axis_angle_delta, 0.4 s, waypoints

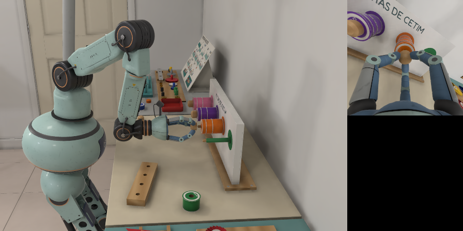R 437 -189 150, 100 0 0, 0 -100 0, 22, tips 0 -20 146, 18 10 146, -15 9 146. Base. Camera 259 -1467 729, 8 92 -38, 100 -8 1

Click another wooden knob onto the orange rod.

position: 1.7 0.0 0.0; rotation: -0.05 1.00 0.03 0.1; gripper: 0.8; thumb: 0.0 2.5 -1.5; index: -3.2 -1.8 -2.4; middle: 3.0 -1.8 -2.4
base: 0.0 0.0 0.0
